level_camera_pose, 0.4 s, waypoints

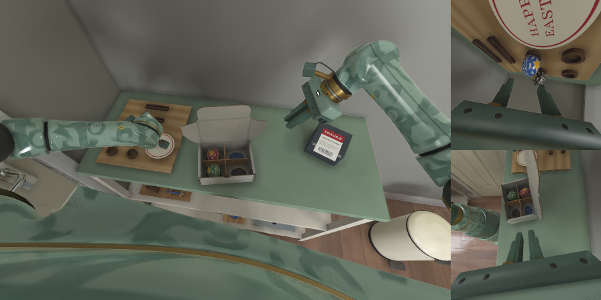R 181 436 343, -52 85 -3, -7 -1 100, 12. L -323 564 423, -53 62 58, -66 13 -74, 49. Base. Head 15 60. Camera 665, 0 87 50, 100 0 0
R545609336448585497493499600012 L419641356447562558434513426049 B500500500 E500500

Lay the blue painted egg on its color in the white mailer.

L416642360444557560427501431049
